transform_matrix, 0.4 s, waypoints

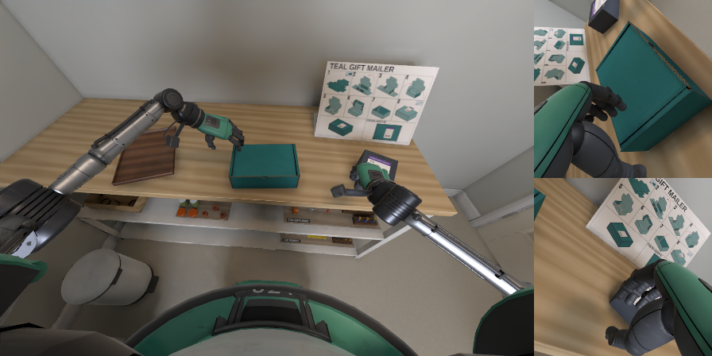R 430 -255 100, 29 -9 -95, 94 -16 30, 37, tips 15 21 125, 21 73 126, 4 73 125, -13 73 121, -27 75 109. L 552 166 127, 27 1 -96, -3 100 0, 74, tips 15 -2 124, 22 -91 126, 4 -91 125, -13 -92 122, -28 -93 108. Base. Head 2 50. Camera 101 3 561, 60 3 -80, 4 -100 0
right matrix: 0.180 0.941 0.287 0.430 0.983 -0.161 -0.088 -0.255 -0.037 0.298 -0.954 0.100; gripper: 0.037; thumb: 0.015 0.021 0.125; index: 0.021 0.073 0.126; middle: 0.004 0.073 0.125; ring: -0.013 0.073 0.121; little: -0.027 0.075 0.109
left matrix: -0.961 -0.026 0.274 0.552 -0.024 1.000 0.010 0.166 -0.275 0.003 -0.962 0.127; gripper: 0.074; thumb: 0.015 -0.002 0.124; index: 0.022 -0.091 0.126; middle: 0.004 -0.091 0.125; ring: -0.013 -0.092 0.122; little: -0.028 -0.093 0.108
base: 0.000 0.000 0.000
head: 0.043 0.873

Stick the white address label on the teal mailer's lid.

right matrix: 0.455 0.614 0.645 0.441 0.891 -0.314 -0.329 -0.318 0.000 0.724 -0.690 0.084; gripper: 0.038; middle: 0.004 0.072 0.126
left matrix: -0.979 -0.203 0.023 0.566 -0.199 0.973 0.121 0.189 -0.047 0.114 -0.992 0.134; ring: -0.013 -0.093 0.122
